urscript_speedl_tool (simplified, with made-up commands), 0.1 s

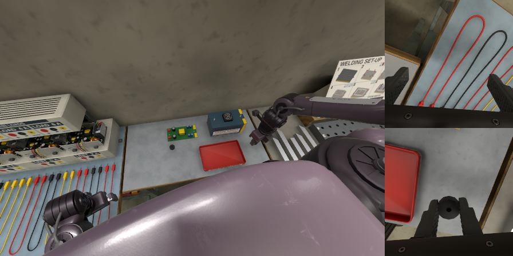R 329 662 330, 0 100 0, 88 0 47, 27. L -356 614 25, -18 98 4, -83 -13 -55, 110. Base. Camera 746, 0 85 53, 100 0 0

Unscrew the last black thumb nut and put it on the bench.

right: speedl(in_tool([-0.044, 0.004, 0.166, -0.04, -0.03, 0.75]), a=5)
right: rq_move(215)
left: speedl(in_tool([0.000, 0.000, 0.000, 0.00, 0.00, 0.00]), a=5)
left: rq_move(0)
set_base([0.000, 0.000, 0.00])
